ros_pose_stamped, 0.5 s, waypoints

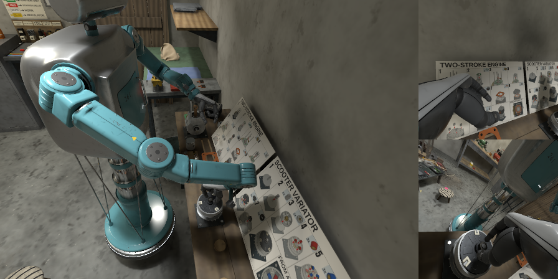R 462 -256 122, 0 0 -100, -87 50 0, 12, tips 15 27 124, 15 67 126, 6 43 74. L 432 90 231, 19 -72 -67, -97 -25 0, 15, tips 15 -26 124, 15 -69 125, 6 -44 74. Base. Camera 445 -732 836, -1 75 -66, 100 6 6
right_pose: {position: {x: 0.4616, y: -0.2561, z: 0.1217}, orientation: {x: 0.500, y: -0.866, z: -0.001, w: 0.002}}
right_gripper: {position: 0.0123}
right_thumb: {thumb_x: 0.0153, thumb_y: 0.0275, thumb_z: 0.1243}
right_index: {index_x: 0.0150, index_y: 0.0665, index_z: 0.1258}
right_middle: {middle_x: 0.0064, middle_y: 0.0431, middle_z: 0.0739}
left_pose: {position: {x: 0.4320, y: 0.0903, z: 0.2312}, orientation: {x: 0.723, y: -0.560, z: 0.320, w: 0.247}}
left_gripper: {position: 0.0154}
left_thumb: {thumb_x: 0.0151, thumb_y: -0.0258, thumb_z: 0.1239}
left_index: {index_x: 0.0150, index_y: -0.0688, index_z: 0.1255}
left_middle: {middle_x: 0.0061, middle_y: -0.0436, middle_z: 0.0738}
base: {forward: 0.0000, left: 0.0000, turn_left: 0.000}

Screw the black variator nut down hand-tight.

right_pose: {position: {x: 0.4615, y: -0.2568, z: 0.1164}, orientation: {x: 0.477, y: -0.879, z: -0.002, w: 0.001}}
right_gripper: {position: 0.0045}
right_thumb: {thumb_x: 0.0152, thumb_y: 0.0334, thumb_z: 0.1234}
right_index: {index_x: 0.0161, index_y: 0.0566, index_z: 0.1243}
right_middle: {middle_x: 0.0063, middle_y: 0.0432, middle_z: 0.0742}
left_pose: {position: {x: 0.4318, y: 0.0901, z: 0.2313}, orientation: {x: 0.723, y: -0.561, z: 0.320, w: 0.247}}
left_gripper: {position: 0.0152}
left_thumb: {thumb_x: 0.0149, thumb_y: -0.0258, thumb_z: 0.1239}
left_index: {index_x: 0.0148, index_y: -0.0685, index_z: 0.1254}
left_middle: {middle_x: 0.0060, middle_y: -0.0432, middle_z: 0.0734}
base: {forward: 0.0000, left: -0.0002, turn_left: 0.000}
